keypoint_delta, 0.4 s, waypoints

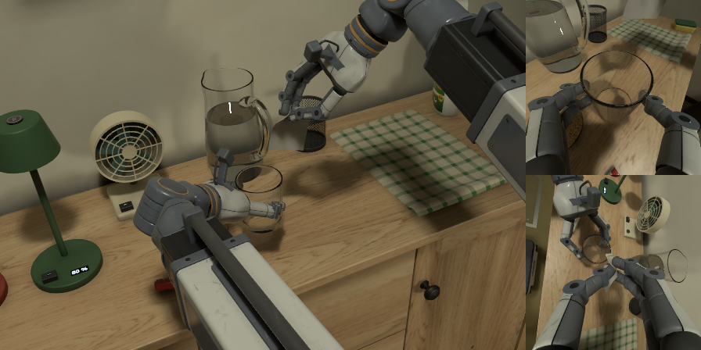R 21 429 768, -64 76 13, -41 -48 77, 0, tips 0 -5 147, 12 6 148, -12 5 148. L -51 580 742, 44 54 72, 85 -1 -52, 67, tips 0 45 145, 12 -41 146, -12 -38 146. Camera 675, -4 58 81, 100 6 0

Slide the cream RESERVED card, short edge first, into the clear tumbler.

R419490495536524476536530489t500505498i500497498m500497498 L500499500487501507513501492t500482498i500517498m500512499
